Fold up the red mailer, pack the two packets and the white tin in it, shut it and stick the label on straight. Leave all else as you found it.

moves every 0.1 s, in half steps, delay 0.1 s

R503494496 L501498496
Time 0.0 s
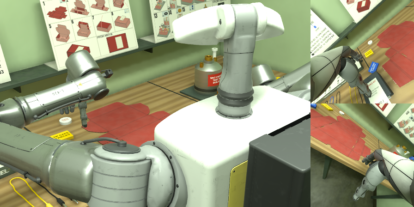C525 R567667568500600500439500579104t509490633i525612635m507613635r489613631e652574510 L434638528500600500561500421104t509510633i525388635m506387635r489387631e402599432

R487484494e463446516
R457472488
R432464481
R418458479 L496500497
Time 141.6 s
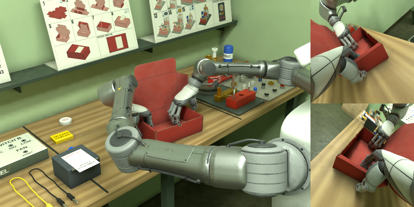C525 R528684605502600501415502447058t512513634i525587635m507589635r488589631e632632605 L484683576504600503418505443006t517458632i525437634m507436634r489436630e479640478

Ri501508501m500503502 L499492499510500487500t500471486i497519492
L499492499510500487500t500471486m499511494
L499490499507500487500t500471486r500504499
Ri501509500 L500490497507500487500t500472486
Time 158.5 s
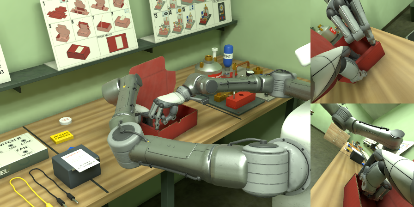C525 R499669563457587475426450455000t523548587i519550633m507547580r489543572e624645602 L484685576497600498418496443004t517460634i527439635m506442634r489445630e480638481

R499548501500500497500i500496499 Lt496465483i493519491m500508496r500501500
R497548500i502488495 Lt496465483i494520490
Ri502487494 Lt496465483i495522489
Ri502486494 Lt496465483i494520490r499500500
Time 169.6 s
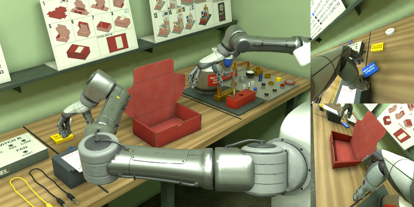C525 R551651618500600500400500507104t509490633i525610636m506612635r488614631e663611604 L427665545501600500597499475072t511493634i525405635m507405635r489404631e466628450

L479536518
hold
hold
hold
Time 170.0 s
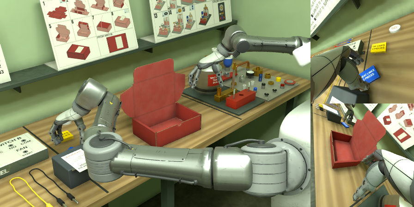C525 R551651618500600500400500507104t509490633i525610636m506612635r488614631e663611604 L421673549500600500597499476072t511493634i525405635m507405635r489404631e467630455

L497530497500502500500
L496560496
L496560496501502501500
L499542496
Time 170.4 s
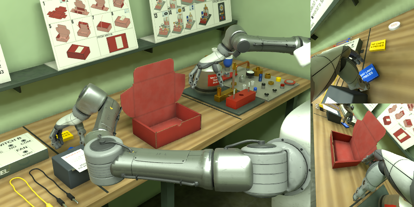C525 R551651618500600500400500507104t509490633i525610636m506612635r488614631e663611604 L420679549500600500597500476072t511493634i525405635m507405635r489404631e468634455

L503522497
hold
L501498499
Lt500498500i500502500m500502500r500501500
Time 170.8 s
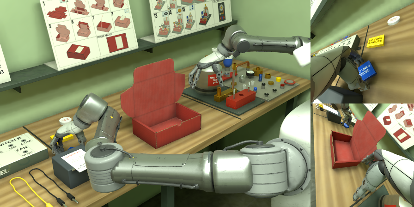C525 R551651618500600500400500507104t509490633i525610636m506612635r488614631e663611604 L420685549499600500597501475072t511493634i525405635m507405635r489404631e468637454

Lt501495500i500506500m500505500r500505500
Lt501491500i500509500m500509500r500508500
Lt502490500i500510500m500510500r500510500
Lt502489500i500510500m500511500r500510500
Lt500502500i500505500m500505500r500505500
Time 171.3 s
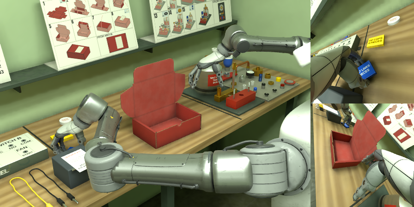C525 R551651618500600500400500507104t509490633i525610636m506612635r488614631e663611604 L420685549499600500597501475052t513483634i525416635m507415635r489414632e468637454

Lt500502500i500501500m500501500r500505500
Lt500492499i500503499m500501499r500505500
Lt501482498i499508499m500504499
Lt502477496i499511498m500505498r500504499
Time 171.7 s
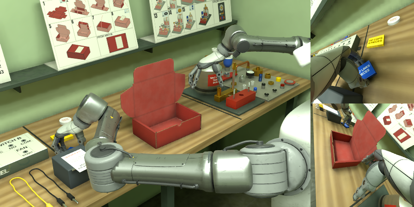C525 R551651618500600500400500507104t509490633i525610636m506612635r488614631e663611604 L420685549499600500597501475049t513483634i525418635m507418635r489419632e468637454

Lt501479496m500505499r500505499
Lt501477496i499513498m500507499
Lt501478496
Lt501478496
Lt501477496
Lt501477496
Lt501477496
Lt501477496
Lt501477496
Lt501477496
Lt501477496
Lt501477496
Lt501477496
Lt501477496
Lt501477496
L501494499t501477496
L504470499t501477496i500512498
L510440501t501477495
L524422504t500477495e499460507
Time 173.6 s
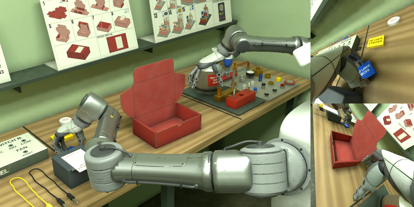C525 R551651618500600500400500507104t509490633i525610636m506612635r488614631e663611604 L420683549500600500597500475047t513482634i525419635m507419635r489420632e468636454

L541420505t500477495
L555426505499504499500t500477496
L568436503499508499500t500477496
L585452501499516499500t500478495
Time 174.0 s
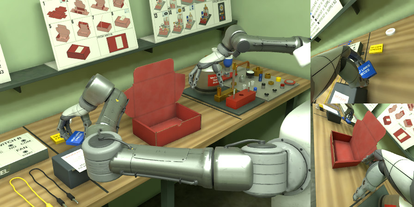C525 R551651618500600500400500507104t509490633i525610636m506612635r488614631e663611604 L428667550499600501597501474047t513482634i525419635m507419635r489419632e467628454

L602462498500524500500t500479495m499509497
L607474498499530499500t500479495i498513497e497490483
L605482501500530497500t500478496e497488494
L600488511500528497500t500478496
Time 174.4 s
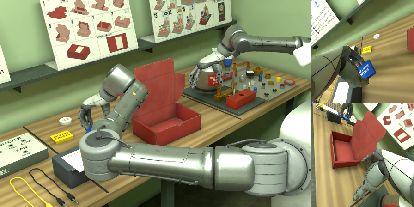C525 R551651618500600500400500507104t509490633i525610636m506612635r488614631e663611604 L449659550499600501591502458047t513482634i526419635m506418636r489422631e466625451

L599492523499526499500t500478496m500508498
L596496537499520499500t500478496
L592498550500516497500t500478496
L589500559500516497500t500478496
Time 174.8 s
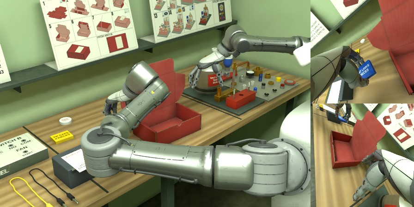C525 R551651618500600500400500507104t509490633i525610636m506612635r488614631e663611604 L470657555499600501582501442047t513482634i525420635m506419635r489423631e467625455

L586500561499516499500t500478496e528498574
L583502561500514500500t500478496e532500575
L583502561500514500500t500478496e536504574
L584502560501516499500t500478496e538504570
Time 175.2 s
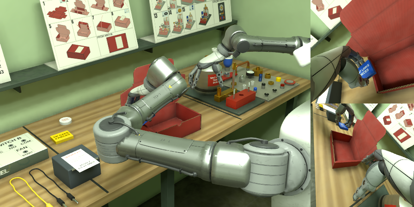C525 R551651618500600500400500507104t509490633i525610636m506612635r488614631e663611604 L488658569500600500575500434047t513482634i525420635m506419635r489423631e473625471

L586502561501516499500t500478496e541498567
L584502563501514501500t500478496
L580502561503514500500t500478496
L563518550501512499500t500478496
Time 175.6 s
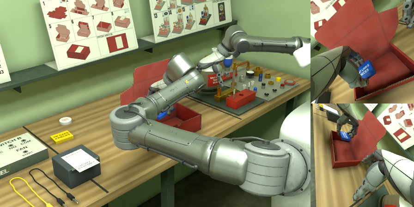C525 R551651618500600500400500507104t509490633i525610636m506612635r488614631e662611604 L507659583500600500567500426047t513482634i525420635m506419635r489423631e482625486

L541536538501508499500t500478496
L514558526503504500500t499478496
L497572514t499478496
L493576504t499478496e504542499
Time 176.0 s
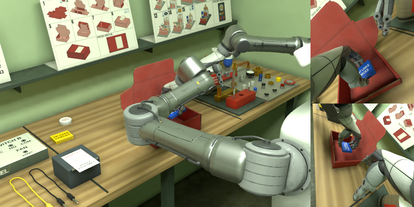C525 R551651618500600500400500507104t509490633i525610636m506612635r488614631e662611604 L517667593500600500562500421047t513482634i525420635m506419635r489423631e489629494

L493570501t499478496
L496554499t499477496
L500536497t499477496
L500516497t499477496
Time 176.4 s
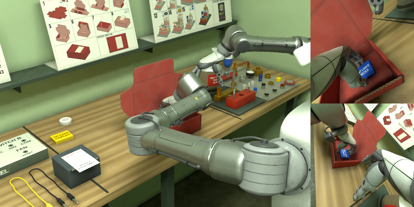C525 R551651618500600500400500507104t509490633i525610636m506612635r488614631e663611604 L516682594500600500562500421047t513482634i525420635m506419635r489423631e490638494

Lt499477496r501500501
Lt499477496
L499508496t499477495r500500501
L499498499500500500500t499477495
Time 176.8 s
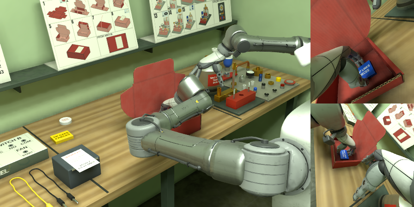C525 R551651618500600500400500507104t509490633i525610636m506612635r488614631e662611604 L516683594499600501562501421047t513482634i525420635m507419635r489423630e490639494

Lt499477495r500499501
Lt499477495
Lt499477495
L500498497500500500500t499477495m500508497
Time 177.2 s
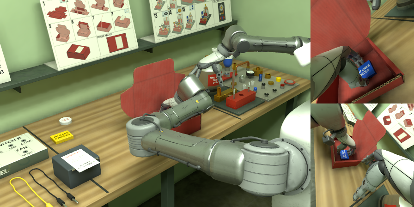C525 R551651618500600500400500507104t509490633i525610636m506612635r488614631e662611604 L516683595498600501562502421047t513482634i525420635m507419636r489423630e491638494

Lt499477495
Lt499478495
Lt499478496
Lt499477496
L500498497500500500500t499477496
Lt499477496
Lt499477496
